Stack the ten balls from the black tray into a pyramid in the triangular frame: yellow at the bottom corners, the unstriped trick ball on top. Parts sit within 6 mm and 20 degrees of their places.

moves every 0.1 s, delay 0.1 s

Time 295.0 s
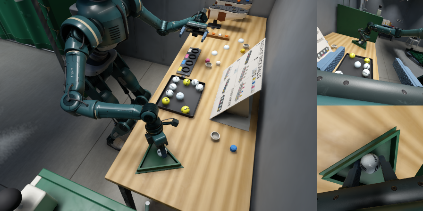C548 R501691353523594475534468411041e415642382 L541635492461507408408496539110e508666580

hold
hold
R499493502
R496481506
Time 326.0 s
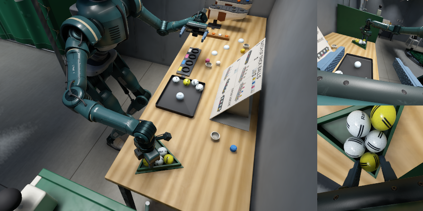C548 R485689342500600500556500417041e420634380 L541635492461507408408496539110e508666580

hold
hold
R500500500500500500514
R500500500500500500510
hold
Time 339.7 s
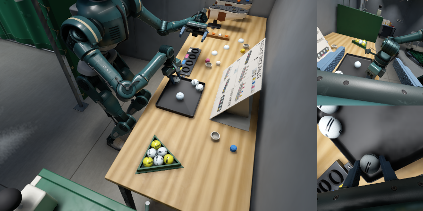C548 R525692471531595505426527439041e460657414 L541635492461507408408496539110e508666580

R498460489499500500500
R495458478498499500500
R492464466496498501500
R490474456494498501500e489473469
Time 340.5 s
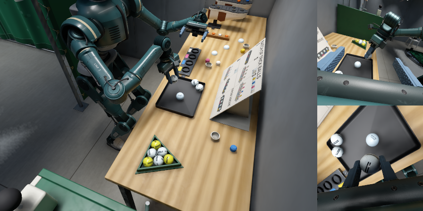C548 R518668443530595495428519433041e453641396 L541635492461507408408496539110e508666580

R488500447494498500500
R487501447494498501500
R487501447493498501500
R488500447493498501500
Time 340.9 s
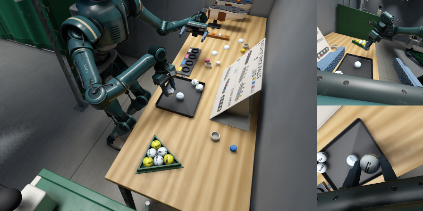C548 R512668419529595487431512429041e438637386 L541635492461507408408496539110e508666580

R488500447494498501500
R488500448494498500500
R487500447493498500500
R487500447493498500500
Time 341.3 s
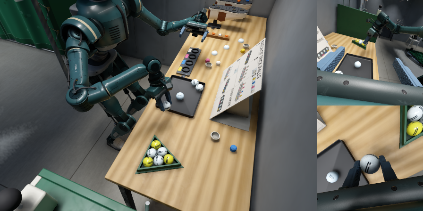C548 R506668396529593479433504426041e424633380 L541635492461507408408496539110e508666580

R488500447493498500500
R488501447493498501500
R488502448494498501500
R488504450496499500500
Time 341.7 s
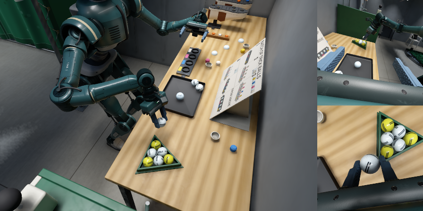C548 R500668373529591470435495424041e412629378 L541635492461507408408496539110e508666580

R490507456
R492510466498500500500
R496507482
R499502495
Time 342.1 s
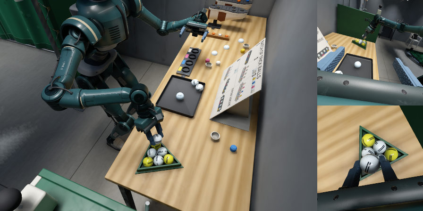C548 R495672356528590467436492424041e405627378 L541635492461507408408496539110e508666580

hold
hold
R500510500
R501520500
R501523501
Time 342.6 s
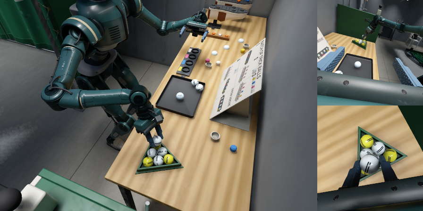C548 R495673355529590467436492424041e405628378 L541635492461507408408496539110e508666580

R500519501
R500514500
R500509500
R500505500
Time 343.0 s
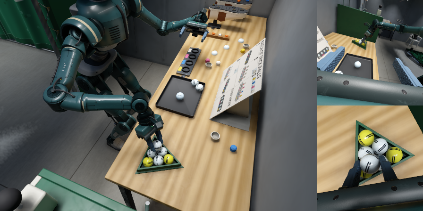C548 R495682355528590467436492424041e405630378 L541635492461507408408496539110e508666580

hold
hold
R500501500501500500500
hold
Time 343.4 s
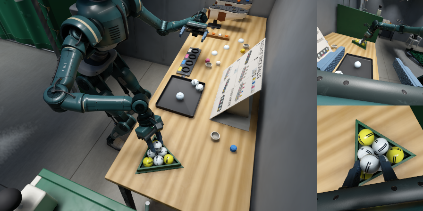C548 R495683355529590467436492424041e405630378 L541635492461507408408496539110e508666580

hold
R500501500500500500514
R500501500500500500510
hold
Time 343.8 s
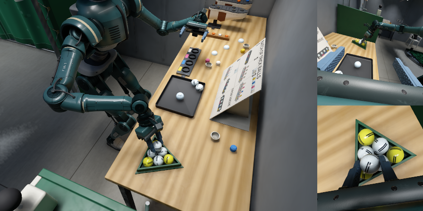C548 R495683355529590467436493424042e405630378 L541635492461507408408496539110e508666580

hold
R500498501
R497487505
R494476512
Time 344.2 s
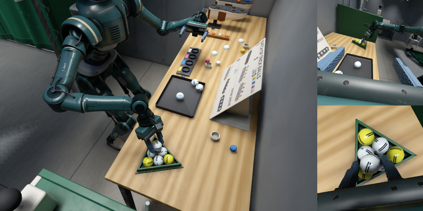C548 R495683356529590468436493424051e405630378 L541635492461507408408496539110e508666580

R499473525501501500500
R507476538503503499500
R514484545505506499500
R518490548507509498500
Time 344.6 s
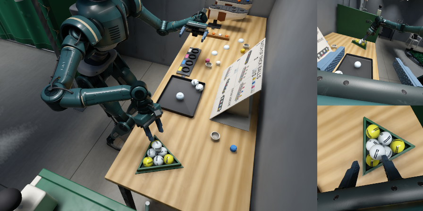C548 R495673366529590469434495425051e405628378 L541635492461507408408496539110e508666580

R521495548508510498500
R523498548509510498500
R523500549509510498500
R523501548509510498500
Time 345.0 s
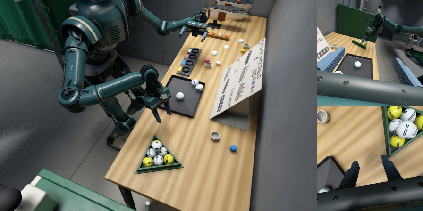C548 R505670387528593475424506435051e419633380 L541635492461507408408496539110e508666580

R523501548509510498500e536509513
R523500547509510498500
R524500548509510497500
R524500548508510497500
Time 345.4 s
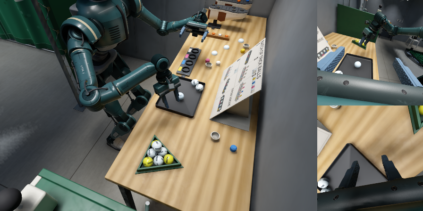C548 R515670408528595484415516449051e435638385 L541635492461507408408496539110e508666580

R523501548508510498500
R523501548509510498500
R523501547509510497500
R523500548509510497500
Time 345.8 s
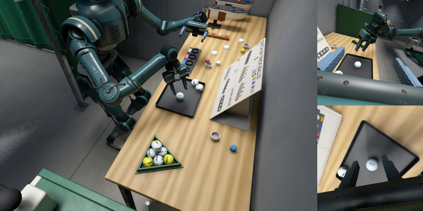C548 R526670429530595492409525466051e450642395 L541635492461507408408496539110e508666580

R524502548509511497500
R525504548509510497500
R525508546508508498500
R524511542506507498500
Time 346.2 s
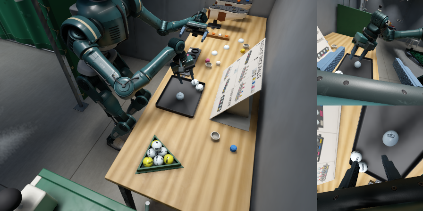C548 R537671450533594499407532484051e463645408 L541635492461507408408496539110e508666580

R522517532503505498500
R517520521
R509513510501500499500
R503505503
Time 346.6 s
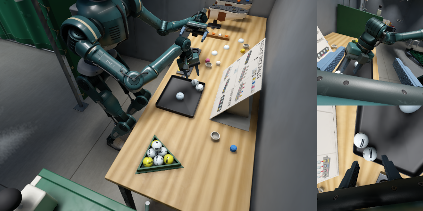C548 R547678464535594502406535493051e470648420 L541635492461507408408496539110e508666580

hold
R500500499
hold
hold
R503509500
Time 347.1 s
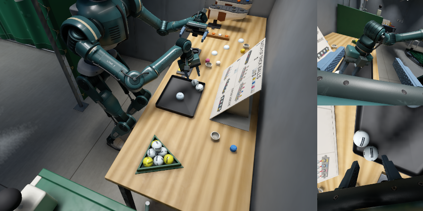C548 R548679465535594503407535493051e470648421 L541635492461507408408496539110e508666580

R506519500
R508523500
R508522501
R507518501
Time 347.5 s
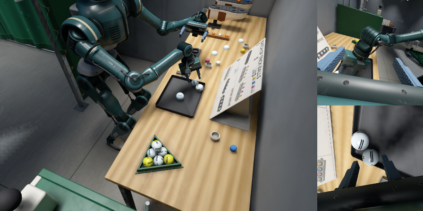C548 R550686464535594503407535493051e469650422 L541635492461507408408496539110e508666580

R505513501
R502507500
hold
hold
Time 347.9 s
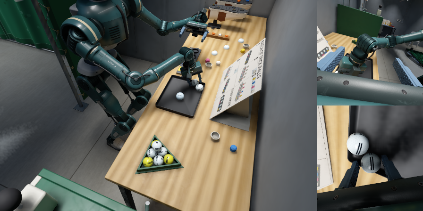C548 R552692465535594503407535493051e470652424 L541635492461507408408496539110e508666580

R500500500500500500486
hold
hold
hold
hold
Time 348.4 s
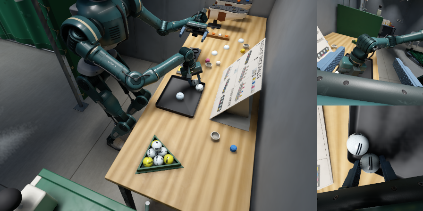C548 R552692465535594503407535493041e470652424 L541635492461507408408496539110e508666580

hold
R500485499
R499469497
R496457490499500500500
R491454482498500501500
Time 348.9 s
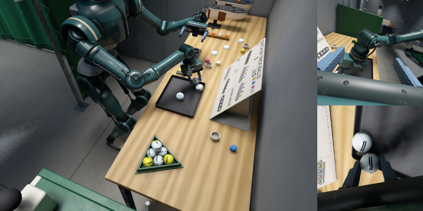C548 R552685464535593503407536493041e470649423 L541635492461507408408496539110e508666580

R486460470497500501500
R481470460496500501500
R478481454495501502500
R476489450495501502500
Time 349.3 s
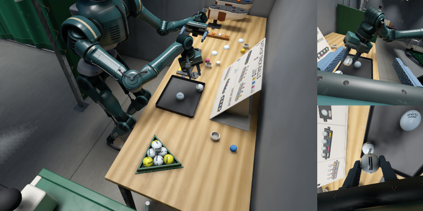C548 R546668452535594499407535492041e468642413 L541635492461507408408496539110e508666580

R475496449495500501500
R474500448494500501500
R476501449494500502500
R476501449495501502500
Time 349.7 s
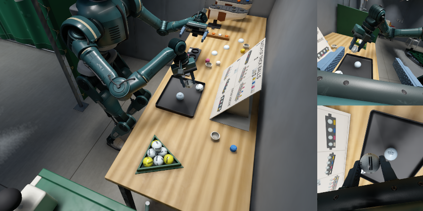C548 R535665430533594491406532490041e456641399 L541635492461507408408496539110e508666580

R475501450495501501500
R475500449494500501500
R476500449494500501500
R476501450495501501500
